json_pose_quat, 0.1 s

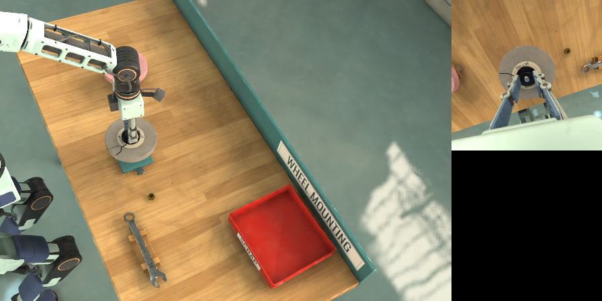R 440 -128 136, 1 0 -100, -21 -98 0, 33. Camera 108 -882 1324, 38 40 -83, 84 -53 13
{"arm": {"position": [0.440, -0.128, 0.136], "rotation": [0.000, -0.995, 0.104, -0.003], "gripper": 0.033}}

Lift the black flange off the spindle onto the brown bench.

{"arm": {"position": [0.440, -0.128, 0.146], "rotation": [0.001, -0.995, 0.104, -0.003], "gripper": 0.000}}
